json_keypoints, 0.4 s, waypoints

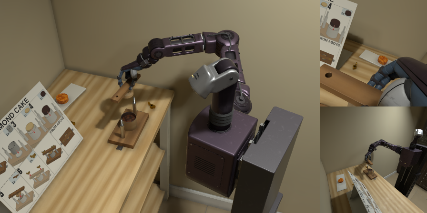R 529 -187 1070, -4 40 -92, 99 11 1, 26, tips 13 20 104, 20 58 105, 5 58 105, -9 35 47, -18 35 43. Base. Camera -231 751 2042, 40 -63 -67, -84 -54 -1
{"arm": {"points": [533.9, -235.1, 1179.8, 506.1, -189.7, 1069.8, 551.9, -184.4, 1070.1], "thumb": [13.2, 19.7, 104.2], "index": [19.5, 58.5, 105.1], "middle": [5.4, 58.5, 105.1], "ring": [-8.7, 35.3, 46.8], "little": [-18.2, 34.8, 42.7]}, "base": [0.0, 0.0, 0.000]}

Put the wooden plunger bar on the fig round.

{"arm": {"points": [522.9, -222.6, 1184.3, 495.3, -178.9, 1074.8, 525.8, -170.9, 1074.8], "thumb": [16.0, 47.5, 93.7], "index": [17.8, 42.4, 100.1], "middle": [4.7, 43.5, 99.2], "ring": [-8.4, 35.0, 47.0], "little": [-17.6, 33.9, 43.6]}, "base": [0.1, 0.0, 0.000]}
